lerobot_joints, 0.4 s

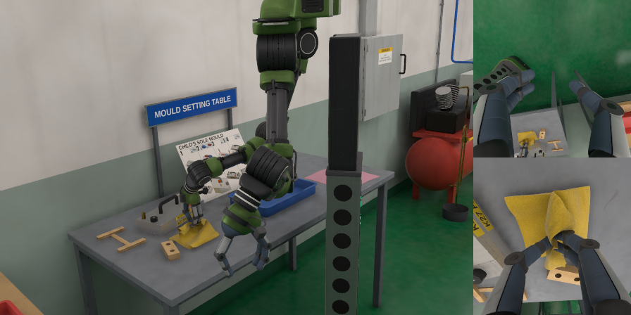R joints -48 17 65 -40 -76 -95, 459 104 66, -1 0 -100, -88 48 0, 0, tips 0 -5 145, 12 6 147, -12 7 147. L joints 98 20 99 32 -94 134, 67 749 296, 0 0 -100, 74 67 0, 54, tips 0 36 145, 12 -35 146, -12 -36 146. Torso joints 830. Base. Camera -187 1606 833, 27 -91 -30, -96 -27 -5
{"right_j1.pos": -48.4, "right_j2.pos": 16.7, "right_j3.pos": 65.4, "right_j4.pos": -40.1, "right_j5.pos": -75.9, "right_j6.pos": -94.9, "right_grip.pos": 0, "right_thumb_x.pos": 0.0, "right_thumb_y.pos": -5.0, "right_thumb_z.pos": 145.1, "right_index_x.pos": 11.5, "right_index_y.pos": 6.4, "right_index_z.pos": 147.1, "right_middle_x.pos": -11.5, "right_middle_y.pos": 7.2, "right_middle_z.pos": 146.7, "left_j1.pos": 98.0, "left_j2.pos": 20.5, "left_j3.pos": 99.2, "left_j4.pos": 32.1, "left_j5.pos": -93.6, "left_j6.pos": 134.1, "left_grip.pos": 43, "left_thumb_x.pos": 0.0, "left_thumb_y.pos": 36.1, "left_thumb_z.pos": 145.3, "left_index_x.pos": 11.5, "left_index_y.pos": -34.8, "left_index_z.pos": 146.4, "left_middle_x.pos": -11.5, "left_middle_y.pos": -35.6, "left_middle_z.pos": 146.4, "t1.pos": 830.2, "forward.pos": 0.0, "left.pos": 0.0, "turn_left.pos": 0.0}

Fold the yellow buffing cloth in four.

{"right_j1.pos": -46.1, "right_j2.pos": 19.6, "right_j3.pos": 55.5, "right_j4.pos": -41.6, "right_j5.pos": -69.0, "right_j6.pos": -91.7, "right_grip.pos": 0, "right_thumb_x.pos": 0.0, "right_thumb_y.pos": 23.9, "right_thumb_z.pos": 126.1, "right_index_x.pos": 11.5, "right_index_y.pos": -18.0, "right_index_z.pos": 132.9, "right_middle_x.pos": -11.5, "right_middle_y.pos": -17.7, "right_middle_z.pos": 133.3, "left_j1.pos": 98.0, "left_j2.pos": 20.5, "left_j3.pos": 99.2, "left_j4.pos": 32.1, "left_j5.pos": -93.6, "left_j6.pos": 134.1, "left_grip.pos": 43, "left_thumb_x.pos": 0.0, "left_thumb_y.pos": 35.9, "left_thumb_z.pos": 145.2, "left_index_x.pos": 11.5, "left_index_y.pos": -35.1, "left_index_z.pos": 146.5, "left_middle_x.pos": -11.5, "left_middle_y.pos": -35.6, "left_middle_z.pos": 146.3, "t1.pos": 830.2, "forward.pos": 0.2, "left.pos": 0.1, "turn_left.pos": 0.0}
